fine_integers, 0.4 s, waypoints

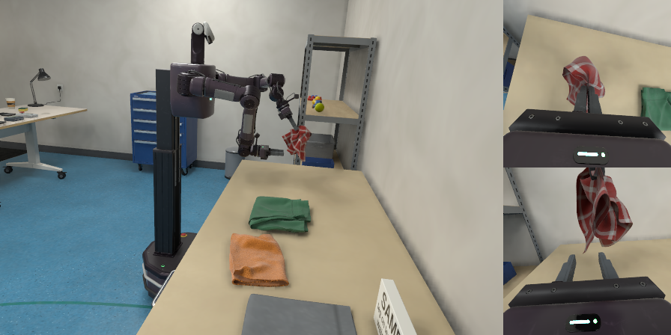R 536 24 941, 100 8 -2, 8 -100 0, 43. L 601 0 1089, 58 -14 -80, -2 -99 16, 3. Base. Camera 584 -1842 1417, -11 95 -29, 99 13 6
53633,2409,94075,-22017,-949,-21579,4331,60125,-5,108901,28460,495,9096,293,0,0,0

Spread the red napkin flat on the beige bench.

55327,2814,93916,-21754,-824,-21991,4331,60144,24,108901,28463,493,9104,269,-3,0,0
